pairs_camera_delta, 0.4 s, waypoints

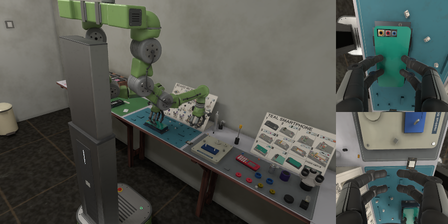R 196 97 1420, -8 89 45, -64 30 -71, 18, tips 19 -17 131, 18 17 131, -18 17 130, -18 -17 131. L -85 71 1540, -7 89 44, 64 -30 71, 38, tips 18 27 147, 18 -27 147, -18 -26 146, -18 27 147. Base. Camera 807, 7 -89 -45

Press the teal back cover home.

R: position x=+0 y=+0 z=+0 grip=+1 thumb thumb_x=+0 thumb_y=+0 thumb_z=+0 index index_x=+0 index_y=+0 index_z=+0 middle middle_x=+0 middle_y=+0 middle_z=+0 ring ring_x=+0 ring_y=+0 ring_z=+1 | L: position x=-5 y=+18 z=+8 rotation rx=+0.0 ry=+0.9 rz=+0.3 thumb thumb_x=+0 thumb_y=+0 thumb_z=+0 index index_x=+0 index_y=-1 index_z=+0 middle middle_x=+0 middle_y=+0 middle_z=+0 ring ring_x=+0 ring_y=+0 ring_z=+0 | base forward=+0 left=+0 turn_left=+0.0
